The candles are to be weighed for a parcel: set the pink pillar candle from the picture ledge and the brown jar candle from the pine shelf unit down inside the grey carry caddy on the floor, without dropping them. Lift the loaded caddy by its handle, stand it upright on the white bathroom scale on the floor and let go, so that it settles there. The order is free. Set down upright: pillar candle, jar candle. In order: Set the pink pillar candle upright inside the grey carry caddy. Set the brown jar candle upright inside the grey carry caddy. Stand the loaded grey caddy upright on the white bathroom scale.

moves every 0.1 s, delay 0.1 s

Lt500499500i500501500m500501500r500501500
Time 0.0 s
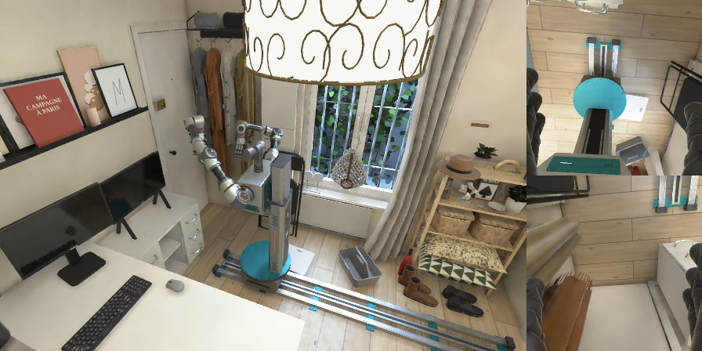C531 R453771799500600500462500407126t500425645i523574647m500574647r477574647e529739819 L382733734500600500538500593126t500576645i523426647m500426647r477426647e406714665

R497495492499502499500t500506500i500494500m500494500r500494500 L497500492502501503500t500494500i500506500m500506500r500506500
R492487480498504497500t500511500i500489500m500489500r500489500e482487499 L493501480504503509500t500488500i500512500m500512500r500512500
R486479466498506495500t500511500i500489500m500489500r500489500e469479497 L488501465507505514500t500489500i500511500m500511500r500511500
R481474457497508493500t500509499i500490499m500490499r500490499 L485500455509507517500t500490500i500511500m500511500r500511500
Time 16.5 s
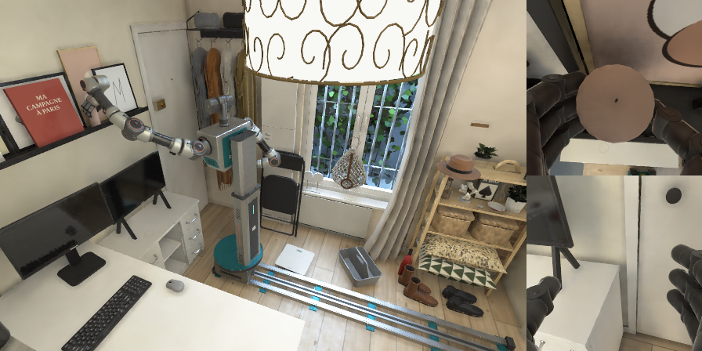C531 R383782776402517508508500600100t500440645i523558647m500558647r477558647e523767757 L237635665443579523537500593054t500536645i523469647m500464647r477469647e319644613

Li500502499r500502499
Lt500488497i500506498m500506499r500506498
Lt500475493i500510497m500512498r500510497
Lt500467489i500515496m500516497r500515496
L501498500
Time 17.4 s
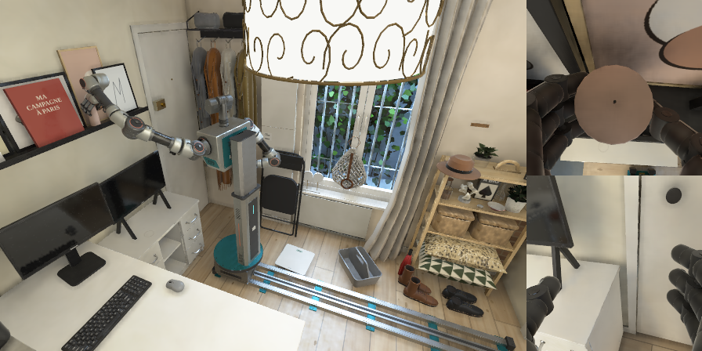C531 R383782776402518508508500600100t500440645i523558647m500558647r477558647e523767757 L238631665443579523538500593050t500533644i523471646m500465646r477471646e320641616

L535479487
L551490479
L558499477500501500500
L559506484500503499500e513514462
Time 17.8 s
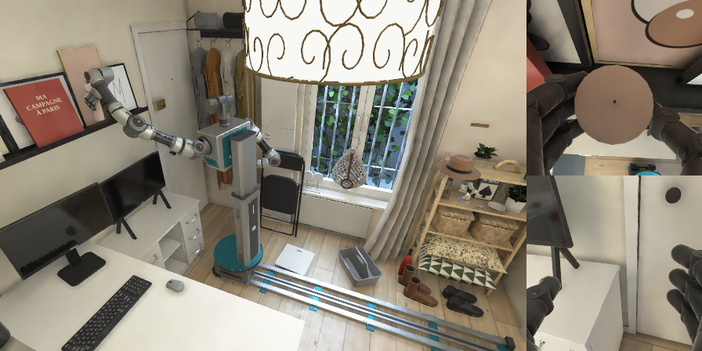C531 R383782776402517508508500600100t500440645i523558647m500558647r477558647e523767757 L255623659442578523538501592050t500533644i523471646m500465646r477471646e325642603

L554517501500506499500e508518469
L548529517500509498500e502522477
L538538529500512498500e497522485
L529542535500513498500e494521491
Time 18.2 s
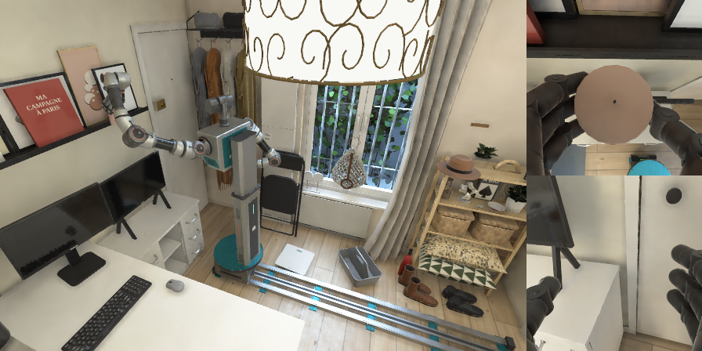C531 R384782776402517508508500600100t500440645i523558647m500558647r477558647e523767757 L278633661444578529547501588050t500533644i523471646m500465646r477471646e327651592

L525543536500514498500e494518495
L525543537500514499500
L526543538500513499500
L526543539500514499500
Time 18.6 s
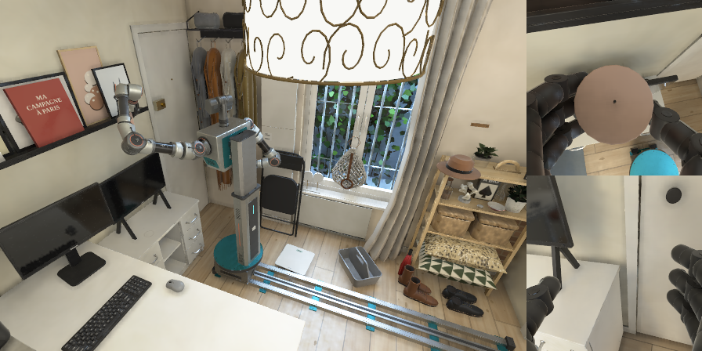C531 R383782776402518508508500600100t500440645i523558647m500558647r477558647e523767757 L289652677451578539564501577050t500533644i523471646m500465646r477471646e324659591

L525543538500514499500
L525543538500513498500e492507505
L526543538501513499500e492505507
L526544538501514499500e491505510
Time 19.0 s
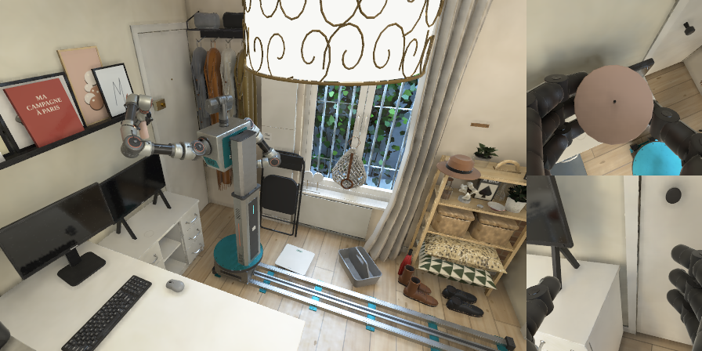C531 R383782776402518508508500600100t500440645i523558647m500558647r477558647e523767757 L301671695460579547578501563050t500533644i523471646m500465646r477471646e321662593

L526543538500514499500e489504514
L525543538500513499500e487502519
L525544537501513499500e486503521
L525547534501513499500e486505523
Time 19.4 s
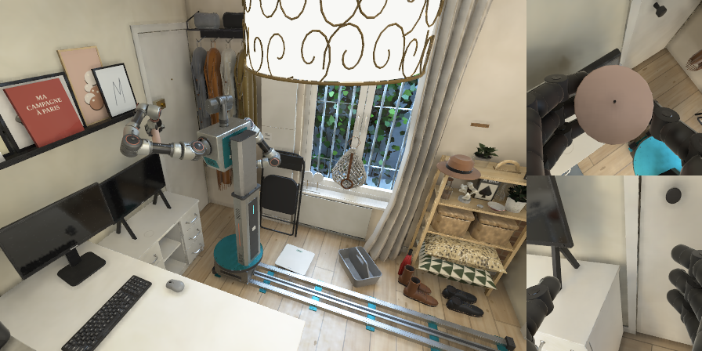C531 R383782776402517508508500600100t500440645i523558647m500558647r477558647e523767757 L312690712471579554588501547050t500533644i523471646m500465646r477471646e315662602

L523551528500511499500e486507522
L521553522501509500500e488509521
L519557514501507500500
L518560505500504499500
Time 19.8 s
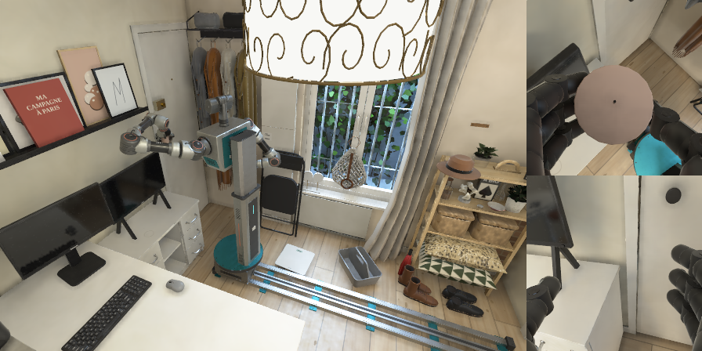C531 R383782776402518508508500600100t500440645i523558647m500558647r477558647e523767757 L321713724479579558594501533050t500533644i523471646m500465646r477471646e309666611

L515561498500502499500
L513561494e491522506
L512561492e492524508
L512561491e492528509
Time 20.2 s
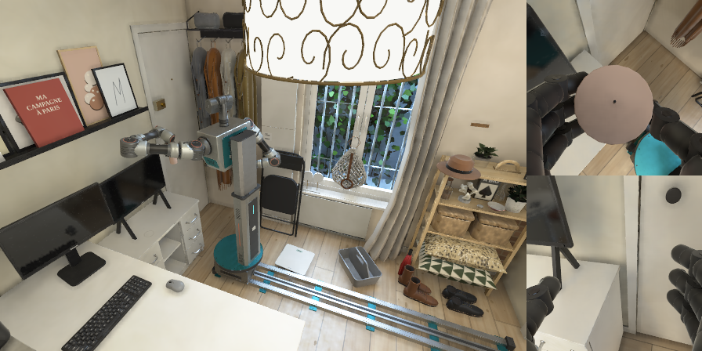C531 R383782776402518508508500600100t500440645i523558647m500558647r477558647e523767757 L327740723481579559595500530050t500533644i523471646m500465646r477471646e305677615

L513561491e492532509
L512560491e494536511
Re500501501 L510551492500500500500e496532509
Re500500500 L508538494e498525506
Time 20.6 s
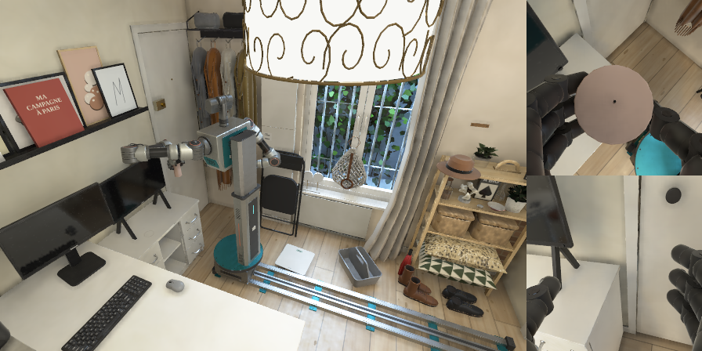C531 R383782776402518508508500600100t500440645i523558647m500558647r477558647e523767757 L332767719481579559595500530050t500533644i523471646m500465646r477471646e302691620

L506521496e499514503
hold
hold
hold
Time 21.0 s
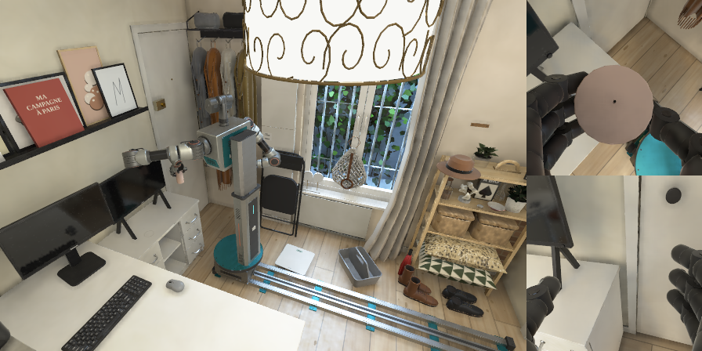C531 R383782776402518508508500600100t500440645i523558647m500558647r477558647e523766757 L334774718481579559595500530050t500533644i523471646m500465646r477471646e302695620

hold
B499499499
B496499498
B493499496
B491498494
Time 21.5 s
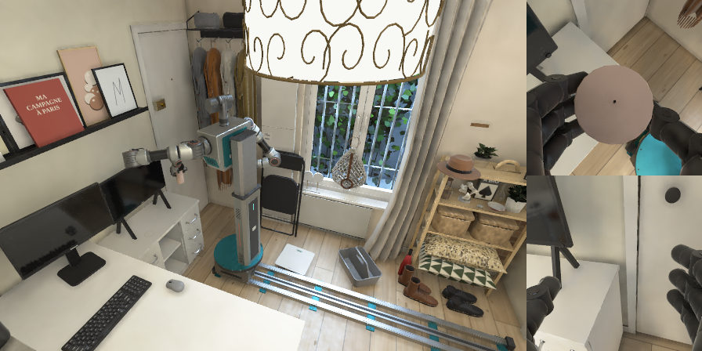C531 R385782776402518508508500600100t500440645i523558647m500558647r477558647e525766756 L335775718482579559596500530050t500533644i523471646m500465646r477471646e303695621

B488497493
B485496492
B483496490
B480495488
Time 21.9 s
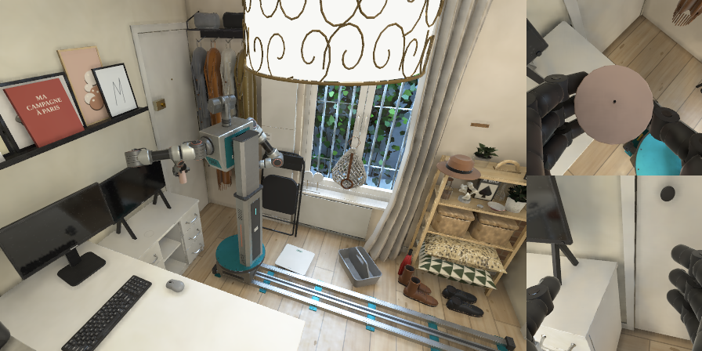C531 R392782775402518511511500599100t500440645i523558647m500558647r477558647e533766751 L342774719483579559596500527050t500533644i523471646m500465646r477471646e308695622

B477494487
B475494486
Lt500471491m500517497 B473493484
B470491482
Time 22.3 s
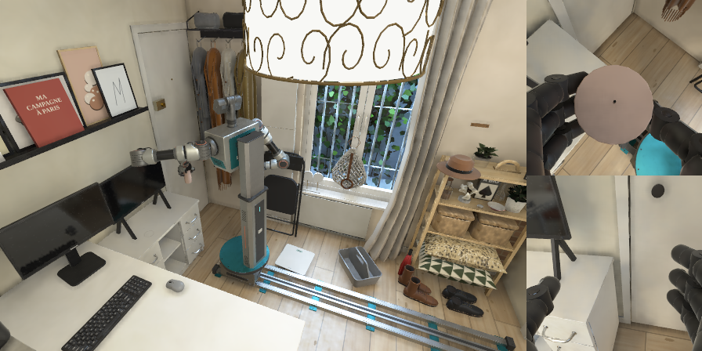C531 R406782773403518515515500599100t500440645i523558647m500558647r477558647e546766743 L353774719486579560597500523050t500533644i523471646m500465646r477471646e316695624

B467490481
B464489480
B462487479
B460486477
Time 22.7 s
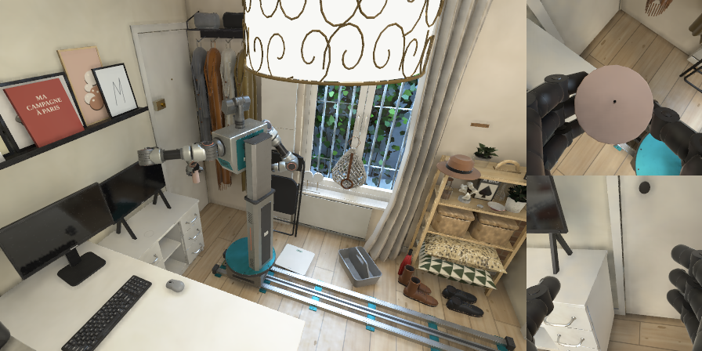C531 R427782770404518521521500598100t500440645i523558647m500558647r477558647e565766731 L370774720489579561599500517050t500533644i523471646m500466646r477471646e328695627

B458485476
B456482475
B453481474
B451479473
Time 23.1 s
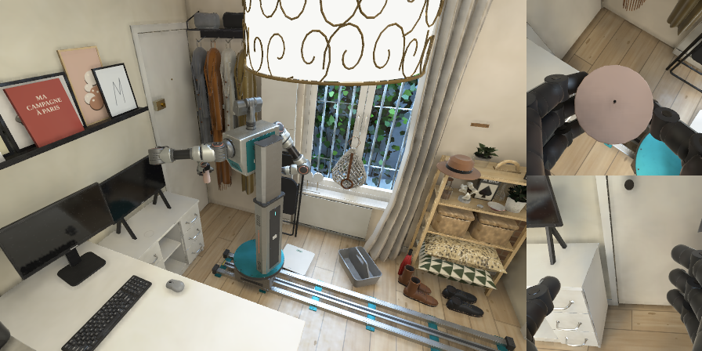C531 R453782766406518528528500596100t500440645i523558647m500558647r477558647e589766716 L393775720494579561600500510050t500533644i523471646m500466646r477471646e344695631

B450476472
B448475471
B447473470
B446470469
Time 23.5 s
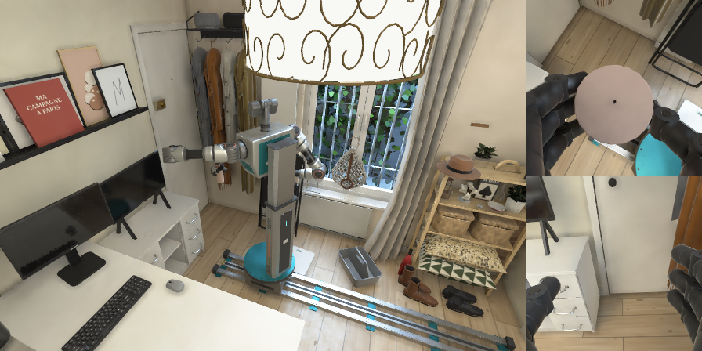C531 R485782760408518536537500593100t500440645i523558647m500558647r477558647e617766698 L421774719499579561600500501050t500533644i523471646m500466646r477471646e365695635

B445468468
B444466468
B443464467
B443462466
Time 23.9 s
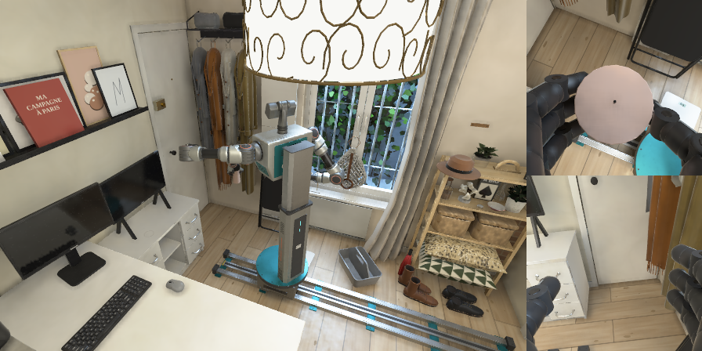C531 R523782751412518545546500589100t500440645i523558647m500558647r477558647e648766677 L455774717506579561600500491050t500533644i523471646m500466646r477471646e391695640

B443459466
B443456466
B444454465
B444453465
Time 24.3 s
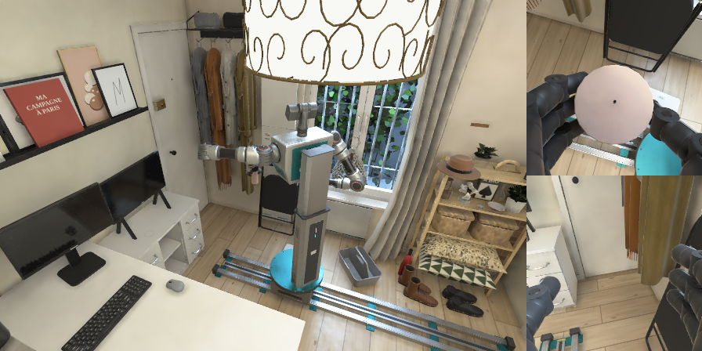C531 R563782741418518554555500583100t500440645i523558647m500558647r477558647e680766654 L492774714512579560598500480050t500533644i523471646m500466646r477471646e421695645

B445451465
B447449465
B448448464
B449446464
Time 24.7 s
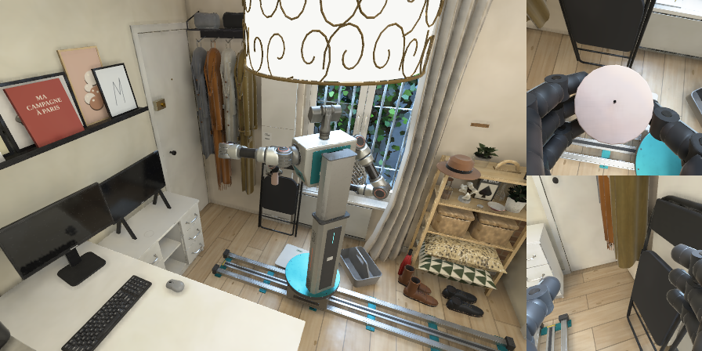C531 R606782729424518563564500577100t500440645i523558647m500558647r477558647e712766630 L532774710519579559595500469050t500533644i523471646m500466646r477471646e454695650

B450444465
B452443465
B455443465
B457443465
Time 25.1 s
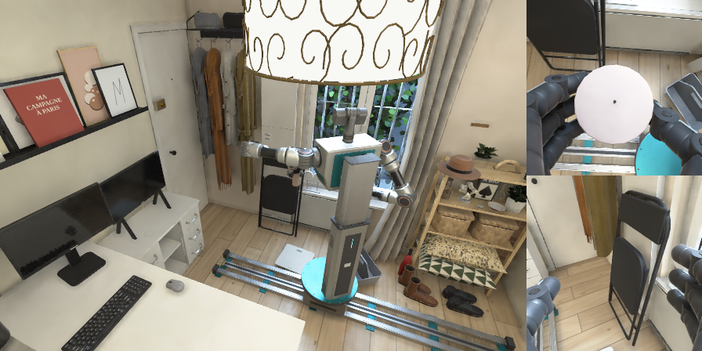C531 R648782715432517571572500569100t500440645i523558647m500558647r477558647e744766606 L573774705525579556591500459050t500533644i523471646m500466646r477471646e489695654

B459442466
B461442466
B463442467
B466442467
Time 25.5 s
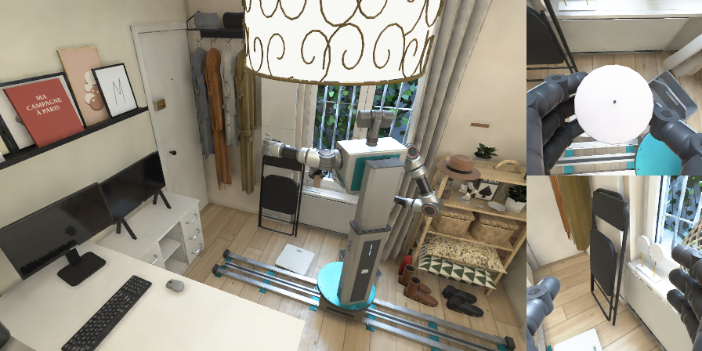C531 R689782701440518578579500561100t500440645i523558647m500558647r477558647e772766583 L613774699531579553586500450050t500533644i523471646m500466646r477471646e524695658

B468443468
Lm500518496 B470444468
B473445469
B475446470
